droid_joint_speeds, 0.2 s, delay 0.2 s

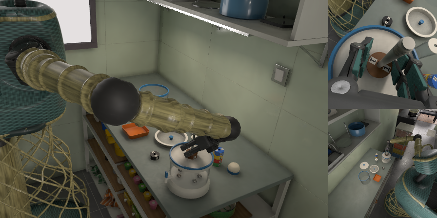R joints 113 68 43 93 -38 -73 -110, 641 -438 185, -26 61 -75, 92 40 0, 45. Torso joints 779. Base. Camera 162 -1319 884, 33 82 -47, 94 -33 7

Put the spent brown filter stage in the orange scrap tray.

[0.00, 0.00, 0.00, 0.00, 0.00, 0.00, -0.01, 0.68, 0.000, 0.000, 0.000, 0.00]
